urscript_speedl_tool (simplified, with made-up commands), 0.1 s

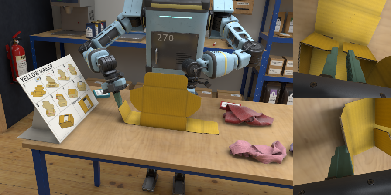R -113 505 1137, 30 94 -16, 93 -33 -18, 0. L 203 499 1072, -1 100 -1, -14 -1 -99, 18. Base. Camera 571, 1 38 93, 100 -3 0

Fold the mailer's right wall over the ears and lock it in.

right: speedl(in_tool([0.002, 0.092, -0.034, 0.26, -0.57, -0.05]), a=5)
right: rq_move(254)
left: speedl(in_tool([0.000, 0.000, 0.000, 0.00, 0.00, 0.00]), a=5)
left: rq_move(212)
set_base([0.000, 0.000, 0.00])
